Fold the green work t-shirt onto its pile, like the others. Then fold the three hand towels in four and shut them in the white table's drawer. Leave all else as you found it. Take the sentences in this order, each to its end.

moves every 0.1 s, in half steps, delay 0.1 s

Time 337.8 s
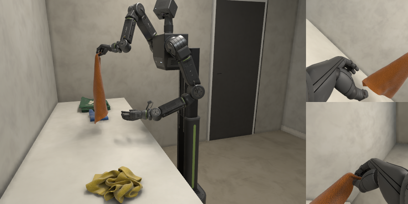C514 R407509624433570523433429522001t511537602i517550605m506552606r489545602l477546592e472435650 L455599584429504571571500571052t512493605i518428606m503428605r490427602l477425592e567567583

hold
hold
hold
hold
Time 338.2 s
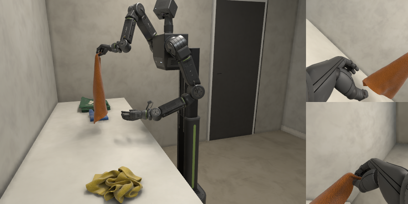C514 R407509624433570523433429522001t511537602i517550605m506552606r489545602l477546592e472435650 L455599584429504571571500571052t512493605i518428606m503428605r490427602l477425592e567567583

hold
hold
hold
hold
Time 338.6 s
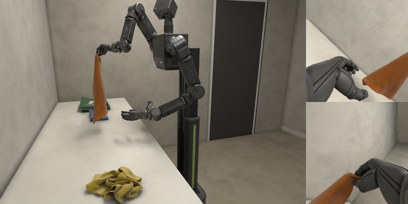C514 R407509624433570523433429522001t511537602i517550605m506552606r489545602l477546592e472435650 L455599584429504571571500571052t512493605i518428606m503428605r490427602l477425592e567567583

hold
hold
hold
hold
